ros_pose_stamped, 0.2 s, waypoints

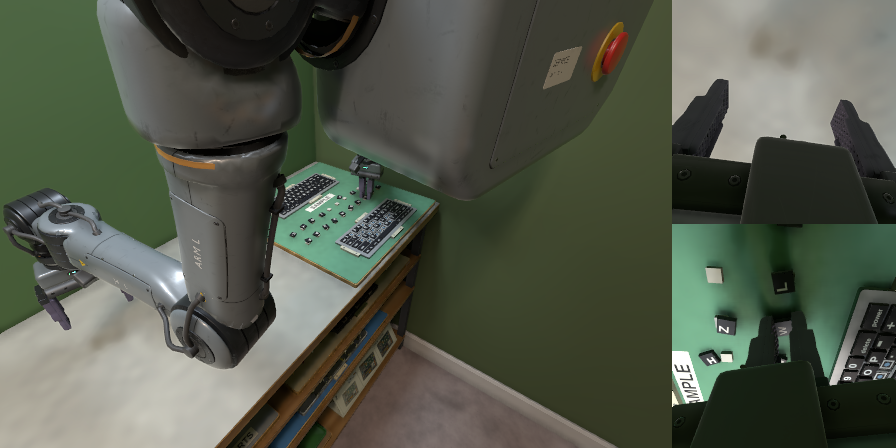R 484 -361 34, 0 0 -100, -88 -47 0, 15. L 433 409 104, 0 0 -100, 0 -100 0, 94. Base. Camera -187 342 606, 62 -53 -58, -65 -76 0
right_pose: {position: {x: 0.4843, y: -0.3610, z: 0.0338}, orientation: {x: 0.857, y: -0.515, z: -0.001, w: 0.000}}
right_gripper: {position: 0.0148}
left_pose: {position: {x: 0.4333, y: 0.4087, z: 0.1038}, orientation: {x: -1.000, y: 0.000, z: 0.000, w: 0.000}}
left_gripper: {position: 0.0940}
base: {forward: 0.0000, left: 0.0000, turn_left: 0.000}

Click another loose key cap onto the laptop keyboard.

right_pose: {position: {x: 0.4843, y: -0.3610, z: 0.0398}, orientation: {x: 0.857, y: -0.515, z: 0.000, w: 0.000}}
right_gripper: {position: 0.0078}
left_pose: {position: {x: 0.4333, y: 0.4086, z: 0.1041}, orientation: {x: -1.000, y: 0.000, z: 0.000, w: 0.000}}
base: {forward: 0.0000, left: 0.0001, turn_left: 0.000}
